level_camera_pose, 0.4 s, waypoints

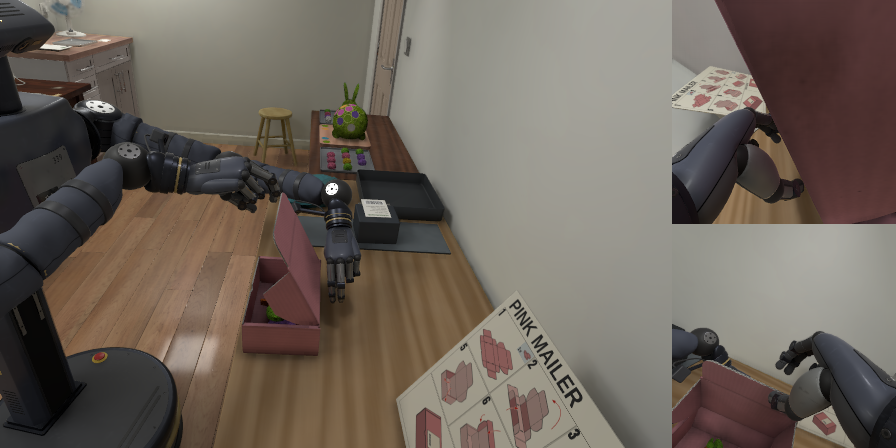R -109 348 676, 58 76 30, 79 -61 2, 31, tips 15 24 124, 24 70 126, 7 70 125, -10 40 66, -21 39 59. L 49 583 727, 11 96 -26, -4 26 96, 60, tips 15 -9 124, 24 -84 125, 6 -84 125, -10 -40 66, -22 -39 60. Base. Camera 1428, 4 50 87, 100 -8 0
R473587419558576530579439502031t500500500i500500500m500500500r500500500l500500500 L512646432511596474496526596060t500500500i500500500m500500500r500500500l500500500 B500500500

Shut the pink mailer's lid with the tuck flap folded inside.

R474589420558576530579439501030t500501500i500498499 L512646432512596474496527596060r500500499
